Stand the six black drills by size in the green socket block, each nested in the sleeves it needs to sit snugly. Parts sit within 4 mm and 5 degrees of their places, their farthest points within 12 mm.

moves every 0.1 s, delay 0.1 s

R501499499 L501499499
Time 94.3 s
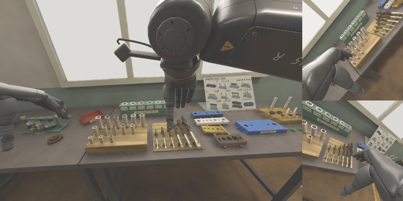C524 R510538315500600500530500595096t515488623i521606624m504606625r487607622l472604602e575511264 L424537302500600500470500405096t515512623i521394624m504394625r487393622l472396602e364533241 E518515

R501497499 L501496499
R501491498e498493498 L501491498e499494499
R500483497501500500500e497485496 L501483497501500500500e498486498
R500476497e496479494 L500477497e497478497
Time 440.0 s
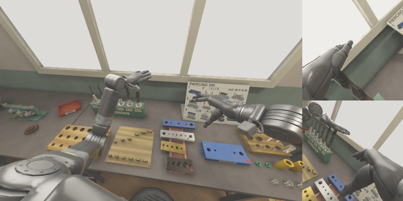C541 R547579324465588533468456584096t515488623i521606624m504606625r487607622l472604602e629557233 L482586388526587542454550427028t556396574i526360601m504347602r482358601l460377585e430614306 E521541

L493486449
L493494446
L493496446
L494497450
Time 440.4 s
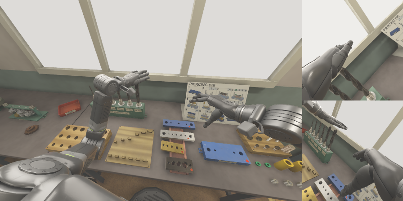C541 R547579324465588533468455584096t515488623i521606624m504606625r487607622l472604602e629557234 L479581369526586543454551427028t556396574i526360601m504347602r482358601l460377585e426618301 E521541

L495497456e496507488
L496498468
L497499480
L498499491
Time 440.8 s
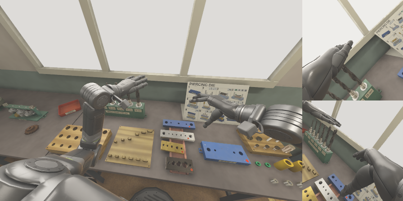C541 R547579324465588533468455584096t515488623i521606624m504606625r487607622l472604602e629557234 L477580353526586543454551427028t556396574i526360601m504347602r482358601l460377585e424620297 E521541

L499499497
hold
hold
hold
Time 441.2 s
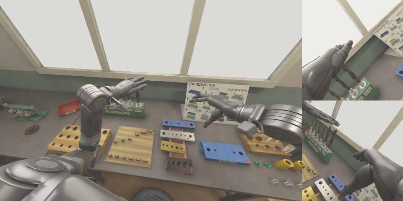C541 R547579324465588533468455584096t515488623i521606624m504606625r487607622l472604602e629557234 L477580352526586543454550427028t556396574i526360601m504347602r482358601l460377585e424620297 E521541

hold
L500500500
hold
hold
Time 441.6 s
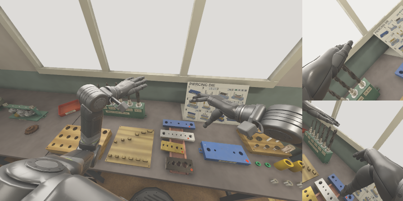C541 R547579324465588533468455584096t515488623i521606624m504606625r487607622l472604602e629557234 L477580352526587543454550427028t556396574i526360601m504347602r482358601l460377585e424620297 E521541

hold
hold
hold
hold
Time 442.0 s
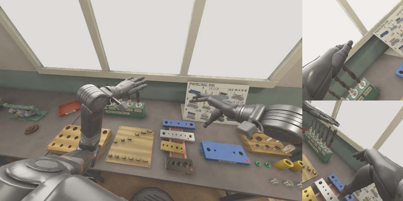C541 R547579324465588533468455584096t515488623i521606624m504606625r487607622l472604602e629557234 L477580352526587543454550427028t556396574i526360601m504347602r482358601l460377585e424620297 E521541

done
